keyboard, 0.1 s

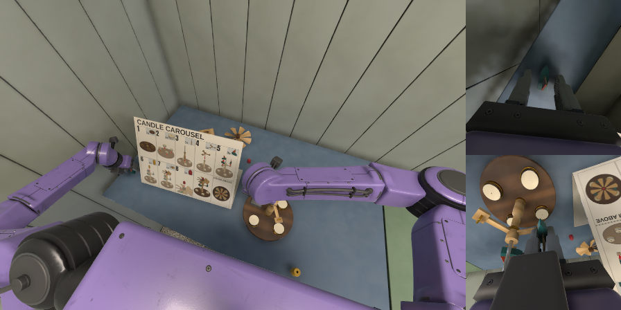R 89 555 213, 10 97 24, -92 0 39, 16. L -465 688 389, -1 97 25, 100 0 3, 42. Base. Head 17 56. Camera 710, 0 83 56, 100 0 0

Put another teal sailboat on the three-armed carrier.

R> x6
